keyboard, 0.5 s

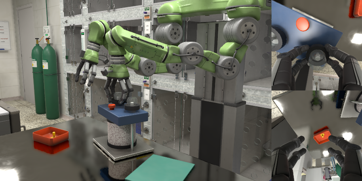R -244 177 1156, -30 94 -16, 48 0 -88, 59, tips 18 -38 147, 18 37 147, -18 38 147, -18 -37 147. L -71 233 1019, 1 100 0, -78 0 63, 36, tips 22 26 146, 18 -26 146, -18 -27 146, -18 32 147. Base. Camera 1315, 0 19 98, 100 0 0

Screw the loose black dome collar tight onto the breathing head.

R> w1 L> r10 w1 z3 thumb 4 6 2 index -1 -13 3 middle -1 -15 4 ring 0 20 4
